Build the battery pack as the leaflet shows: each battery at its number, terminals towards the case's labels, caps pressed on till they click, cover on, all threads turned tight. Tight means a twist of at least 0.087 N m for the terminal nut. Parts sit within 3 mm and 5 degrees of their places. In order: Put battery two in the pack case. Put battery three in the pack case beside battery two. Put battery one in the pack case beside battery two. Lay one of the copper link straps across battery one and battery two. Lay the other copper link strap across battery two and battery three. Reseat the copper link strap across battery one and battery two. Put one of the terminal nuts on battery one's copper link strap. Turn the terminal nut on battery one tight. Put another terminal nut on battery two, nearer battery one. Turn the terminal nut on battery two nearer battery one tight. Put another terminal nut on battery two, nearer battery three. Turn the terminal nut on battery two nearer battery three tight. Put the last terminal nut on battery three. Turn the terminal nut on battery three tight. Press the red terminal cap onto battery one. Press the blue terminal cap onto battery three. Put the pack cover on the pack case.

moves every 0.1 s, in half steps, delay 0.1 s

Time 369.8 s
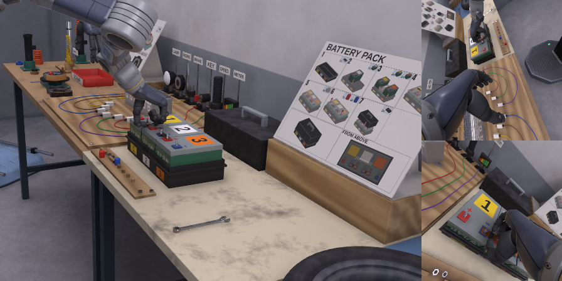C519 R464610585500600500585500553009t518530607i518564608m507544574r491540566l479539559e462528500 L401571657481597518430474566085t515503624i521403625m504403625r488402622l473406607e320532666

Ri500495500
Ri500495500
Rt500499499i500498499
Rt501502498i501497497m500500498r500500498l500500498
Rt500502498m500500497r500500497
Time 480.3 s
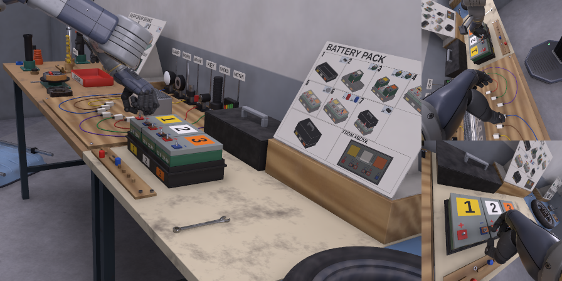C519 R454602586500600500598500478007t517532606i518562608m506544574r490539564l479539559e456541520 L401571657481597518430474566085t515503624i521403625m504403625r488402622l473406607e320532666

R419530464500528500500e463548514
R440558472500526500500e462548512
R466578482498522500500e464542508
R485582491500516500500e468532507
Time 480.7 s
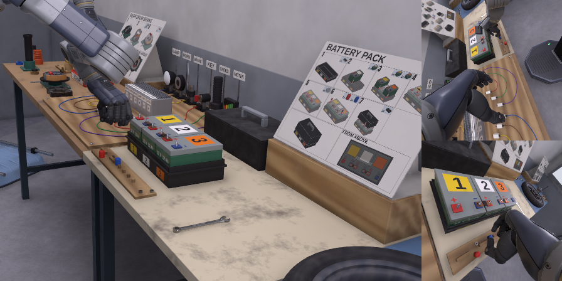C519 R439611579500600500591500458007t517532606i518562608m506543574r490540566l479539559e449550522 L401571657481597518430474566085t515503624i521403625m504403625r488402622l473406607e320532666

R497570495500510500500
R498552498500506500500
R500530498
R500510498
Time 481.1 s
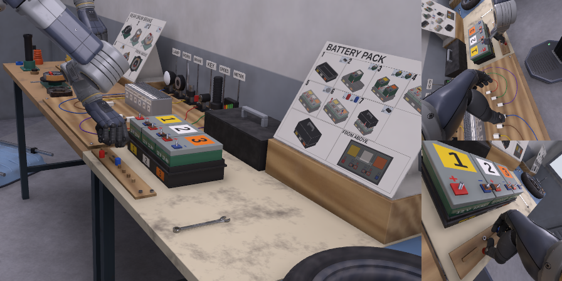C519 R438625579501600499588499452007t517532606i518562608m506543574r490540566l479539559e443556524 L401571657481597518430474566085t515503624i521403625m504403625r488402622l473406607e320532666

hold
hold
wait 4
R501506496500510500500
R501512496502518502500
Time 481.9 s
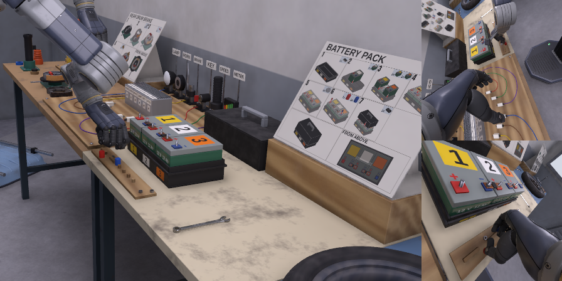C519 R438626579501600500588499452007t517532606i518562608m506543574r490540566l479539559e443556524 L401571657481597518430474566085t515503624i521403625m504403625r488402622l473406607e320532666

R498516498502516502500
R500516498500514500500
R500516498
R498516498
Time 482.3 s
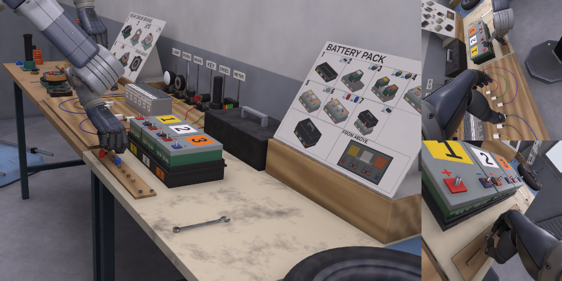C519 R438629579500600500581500442007t517532606i518562608m506543574r490540566l479539559e440558525 L401571657481597518430474566085t515503624i521403625m504403625r488402622l473406607e320532666

R498514498502500500500
R500512498
R503510496e503498505
R501508496
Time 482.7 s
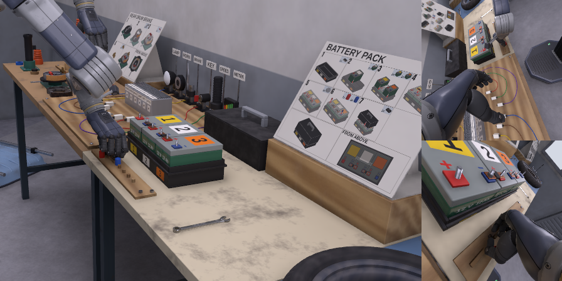C519 R438632579499600500581501441007t517532607i518562608m506543574r490540566l479539559e439559525 L401571657481597518430474566085t515503624i521403625m504403625r488402622l473406607e320532666

Rt501500500
hold
hold
R503504496
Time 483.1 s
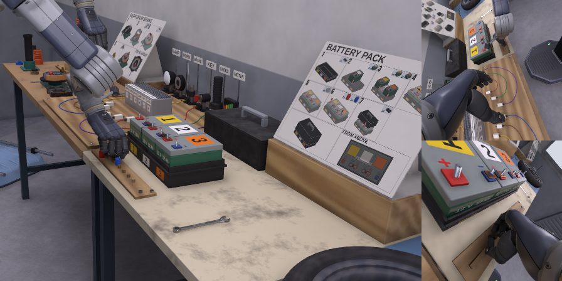C519 R438633579499600501581501441006t517532606i518562608m506543574r490540566l479539559e440559525 L401571657481597518430474566085t515503624i521403625m504403625r488402622l473406607e320532666

R505502497t502500501
R505502497
R505504497
Rt503501500
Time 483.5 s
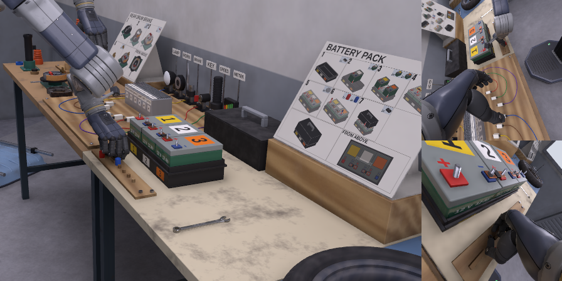C519 R439633578499600501581501441007t516531607i518562608m506543574r490540566l479539559e440559524 L401571657481597518430474566085t515503624i521403625m504403625r488402622l473406607e320532666

hold
hold
hold
hold
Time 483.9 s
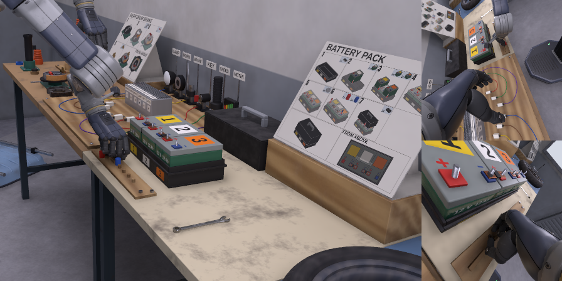C519 R439633578499600501581501441006t517532607i518562608m506543574r490540566l479539559e440559524 L401571657481597518430474566085t515503624i521403625m504403625r488402622l473406607e320532666

Rt503500500
hold
Rt503499500
hold
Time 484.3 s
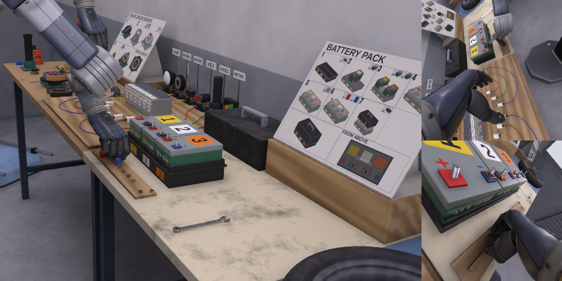C519 R439633578499600501581501441005t517533606i518562608m506543574r490540566l479539559e440559524 L401571657481597518430474566085t515503624i521403625m504403625r488402622l473406607e320532666

Rt503498500
hold
Rt501502501i500496500
Rt500503501i501495500
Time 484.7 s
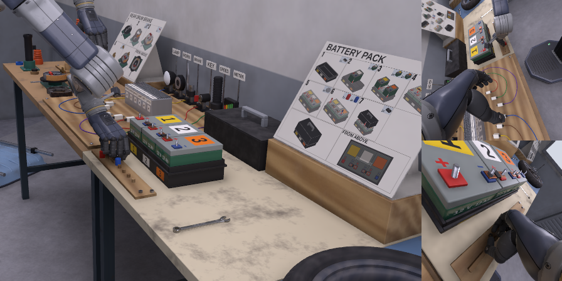C519 R439633578499600501581501441004t518534605i518562608m506543574r490540566l479539559e440559524 L401571657481597518430474566085t515503624i521403625m504403625r488402622l473406607e320532666

hold
Rt499502500i501495500
Rt499502500i500495500
Rt500498499i500499499
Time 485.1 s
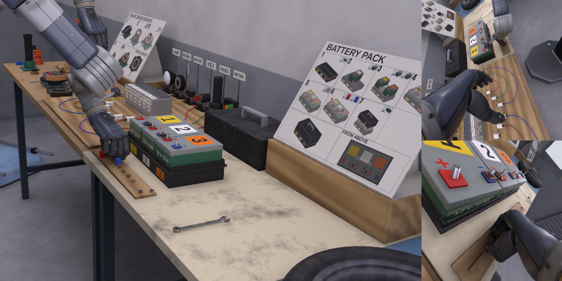C519 R440633578500600500581500441000t518536606i519559608m506544574r490540566l479539559e440559524 L401571657481597518430474566085t515503624i521403625m504403625r488402622l473406607e320532666

Rt500500498i500498498m500500498r500500498l500501499
Rt501501498i501497498m500500497r500500497l501500497
R498500498t500503499m500500497
R498492498m500500497r500500497l501500497
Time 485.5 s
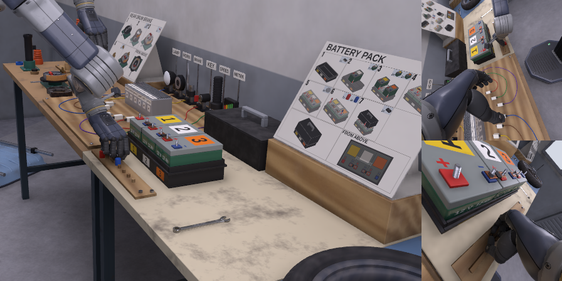C519 R439633578500600500581501441000t518536605i519557607m506544573r490540565l479539558e440559524 L401571657481597518430474566085t515503624i521403625m504403625r488402622l473406607e320532666

R498486498i500497499m500500497r500500497
R500480498t500503499m500500497l500500498
R500476498m500500497r500500497l500500498
R501474496m500500497
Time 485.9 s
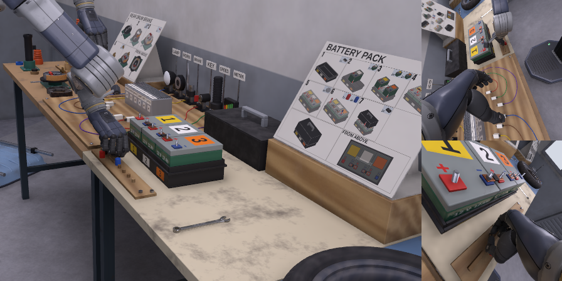C519 R439631578499600500581501441000t518536606i519557607m506544569r490540561l479539555e441559524 L401571657481597518430474566085t515503624i521403625m504403625r488402622l473406607e320532666

R501474496m500500497l500501498
R500484498r499501498
hold
hold
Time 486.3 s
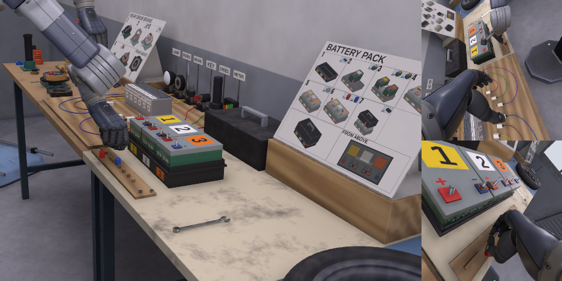C519 R439626578499600501581501441000t518536606i519557607m507544566r490540559l479540553e442558523 L401571657481597518430474566085t515503624i521403625m504403625r488402622l473406607e320532666

R495492495500490500500t501503499m500501499r500502499l500501499
R491482492500478500500e518486491
R491472492500464498500e527476484
R491464492500450500500e534468479
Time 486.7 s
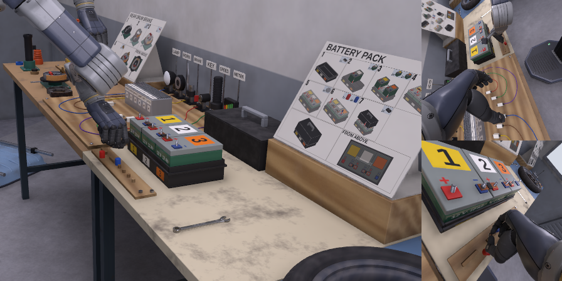C519 R439624578499600500585501448000t518536606i519557607m506545565r490542557l478541552e443557522 L401571657481597518430474566085t515503624i521403625m504403625r488402622l473406607e320532666

R495454495500436500500e545452473
R501448496500428500500e554438470
R502446498500424500500e556424467
R500446498500424500500e555414464
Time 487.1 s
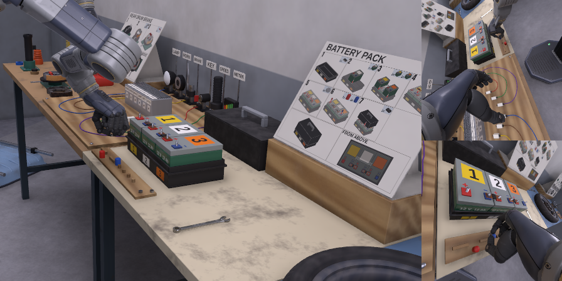C519 R438615577500600500600500491000t518536606i519557607m506545564r490542557l478541552e453546517 L401571657481597518430474566085t515503624i521403625m504403625r488402622l473406607e320532666

R502448498500424500500e547408459
R504454499500422500500e540400452
R510466500502422500500e531396448
R514478500502424502500e520396451
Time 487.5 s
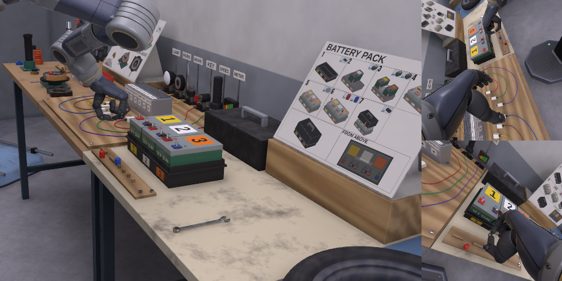C519 R439604577500600500587500549000t518536606i519557607m506545564r490542557l478541552e463526508 L401571657481597518430474566085t515503624i521403625m504403625r488402622l473406607e320532666

R518490501500424502500e512398462
R524496504502422500500e506406479
R526500504502422500500e501412496
R524498504502424500500e497422516
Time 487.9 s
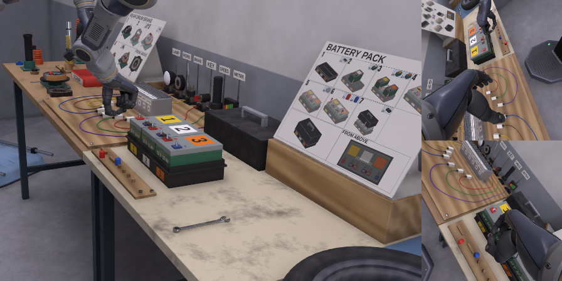C519 R442601578500600500545500589000t518536606i519557607m506545564r490542557l478541552e467504500 L401571656481597518430474566085t515503624i521403625m504403625r488402622l473406607e320532666

R523498506502424500500
R525498506502422502500
R525498506502422502500
R522498504502424500500
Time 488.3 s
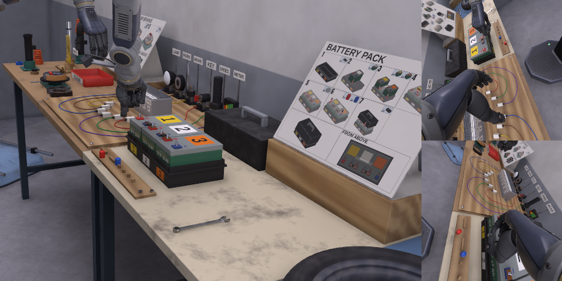C519 R448601579500600500487500599000t518536606i519557607m506545564r490542557l478541552e466489506 L401571657481597518430474566085t515503624i521403625m504403625r488402622l473406607e320532666

R520498503502424500500e503516529
R520498503500422502500e508544513
R520500501498422502500e508562511
R520500499500424500500e506570513
